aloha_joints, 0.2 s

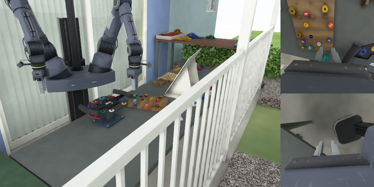R joints -13 12 -22 130 -25 38 117, 321 -261 158, 0 0 -100, -96 28 0, 27. L joints -15 34 -22 108 -13 39 46, 440 232 127, 0 0 -100, 64 -76 0, 27. Torso joints 536. Base. Camera 1524 -305 597, -81 43 -39, 47 88 0
[-0.258, 0.588, -0.386, 1.889, -0.220, 0.684, 0.804, 0.24, -0.220, 0.213, -0.378, 2.267, -0.435, 0.671, 2.049, 0.24, 0.536, 0.000, 0.000, 0.000]

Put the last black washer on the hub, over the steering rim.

[-0.141, 0.581, -0.403, 1.968, -0.239, 0.572, 0.704, 0.24, -0.220, 0.213, -0.378, 2.267, -0.436, 0.671, 2.050, 0.24, 0.536, 0.000, 0.000, 0.000]
